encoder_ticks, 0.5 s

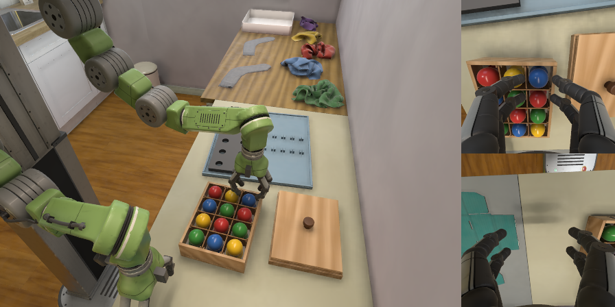R joints 14 -18 67 66 116 152 12, 459 -294 147, 0 0 -100, 0 100 0, 101, tips 18 -59 147, 18 58 147, -18 58 147, -18 -58 147. L joints -13 28 23 54 132 132 -39, 604 75 114, 0 0 -100, 100 -6 0, 43, tips 18 29 147, 18 -29 146, -18 -29 147, -18 29 146. Torso joints 805. Base. Camera 679 -495 784, -17 72 -67, 97 23 0
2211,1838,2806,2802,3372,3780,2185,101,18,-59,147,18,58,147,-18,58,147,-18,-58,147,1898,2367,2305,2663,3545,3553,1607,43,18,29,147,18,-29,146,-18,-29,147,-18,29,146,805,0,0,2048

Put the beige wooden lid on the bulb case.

2211,1838,2806,2802,3372,3780,2185,69,18,-46,147,18,37,147,-18,37,147,-18,-37,147,1898,2367,2320,2660,3528,3578,1590,42,18,30,147,18,-29,146,-18,-30,147,-18,29,146,805,0,0,2048
